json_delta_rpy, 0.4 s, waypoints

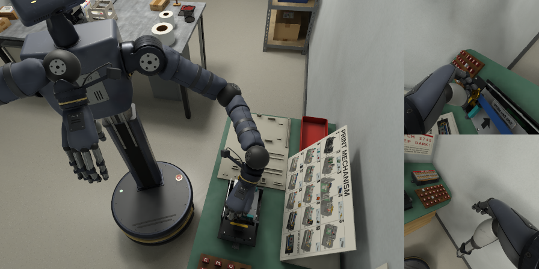R 434 71 477, 0 0 -100, 100 0 0, 96, tips 15 -12 123, 21 106 124, 4 106 125, -13 107 122, -28 104 102. L 509 388 121, 5 -4 -100, -71 71 -6, 0, tips 8 -54 116, 22 -54 123, 6 -59 125, -11 -43 56, -22 -42 51. Base. Camera 860 271 1020, -61 7 -79, 21 97 -8

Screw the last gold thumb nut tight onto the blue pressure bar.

{"right": {"position": {"x": -0.2, "y": 2.0, "z": -0.9}, "rotation": {"roll": -0.1, "pitch": 0.0, "yaw": 0.0}, "thumb": {"thumb_x": 0.0, "thumb_y": 0.1, "thumb_z": 0.0}}, "left": {"position": {"x": -3.0, "y": 4.8, "z": 4.0}, "rotation": {"roll": 0.2, "pitch": 0.4, "yaw": 1.1}, "grip": 0.01, "thumb": {"thumb_x": 7.2, "thumb_y": 6.5, "thumb_z": 4.6}, "index": {"index_x": 0.6, "index_y": 3.1, "index_z": -0.2}, "middle": {"middle_x": 0.1, "middle_y": 7.3, "middle_z": -2.6}, "ring": {"ring_x": -0.2, "ring_y": -0.2, "ring_z": -0.1}, "little": {"little_x": 0.4, "little_y": 0.0, "little_z": -0.1}}, "base": {"forward": -0.2, "left": 0.0, "turn_left": 0.1}}
